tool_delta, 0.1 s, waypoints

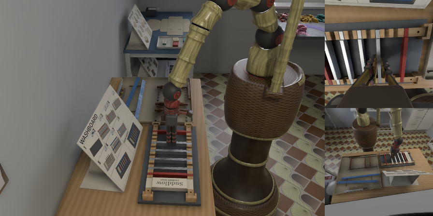R 33 890 965, 0 100 0, 5 0 100, 11. Base. Camera 950, -1 59 81, 100 1 0

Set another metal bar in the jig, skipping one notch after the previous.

R500500501499500499505 B501500500
